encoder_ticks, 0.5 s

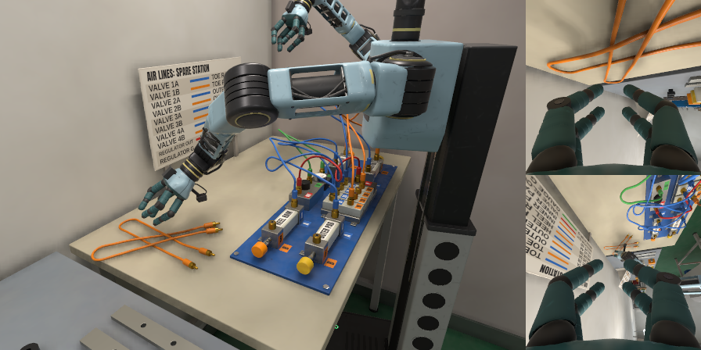R joints 123 80 -80 114 -53 86 77, 397 -230 461, 32 56 -77, -87 50 0, 26, tips 19 -21 131, 19 21 131, -19 21 131, -19 -21 131. L joints 92 25 -128 82 -136 74 -146, 626 272 81, 56 55 -62, -70 71 0, 26, tips 18 21 131, 19 -21 131, -19 -21 131, -19 21 131. Torso joints 773. Base. Camera 154 879 495, 25 -88 -40, -96 -27 -2
3450,2954,1135,3349,1447,3030,2920,26,19,-21,131,19,21,131,-19,21,131,-19,-21,131,3095,2337,596,2979,497,2888,383,26,18,21,131,19,-21,131,-19,-21,131,-19,21,131,773,0,0,2048

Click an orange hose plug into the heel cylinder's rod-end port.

3450,2954,1135,3349,1447,3030,2920,26,19,-21,131,19,21,131,-19,20,131,-19,-21,130,3016,2286,585,2858,478,2829,394,26,18,21,131,19,-22,131,-19,-20,131,-19,21,131,773,0,0,2048
